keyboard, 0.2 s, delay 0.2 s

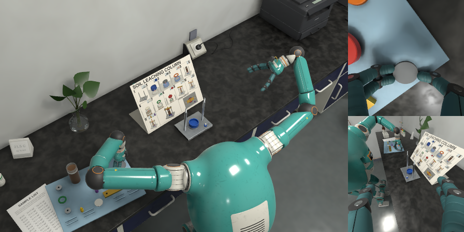R 458 1322 1393, -80 55 -25, -32 -4 95, 126, tips 0 -75 146, 12 74 147, -12 74 147. L -238 1639 1061, 0 100 0, 25 0 97, 41, tips 0 29 130, 12 -29 131, -12 -28 131. Base. Camera 2467, 2 76 65, 100 -2 0

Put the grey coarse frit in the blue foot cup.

L> r11 w1 x15
